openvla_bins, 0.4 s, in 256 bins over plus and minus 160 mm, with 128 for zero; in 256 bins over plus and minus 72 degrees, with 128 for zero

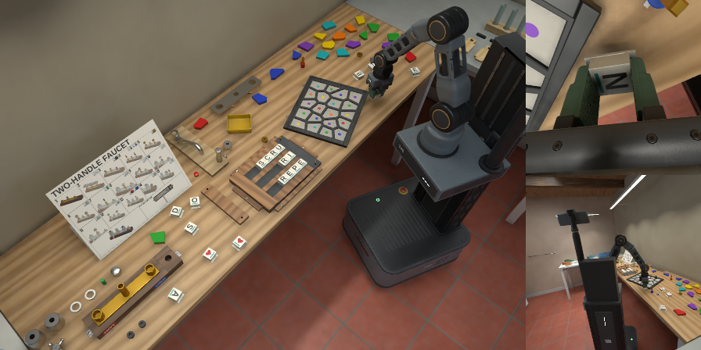R 483 -352 1909, 1 57 82, 94 -29 19, 33. Base. Camera 1419, -1 -57 -82

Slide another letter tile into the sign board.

74 148 78 128 103 92 60 128 128 128
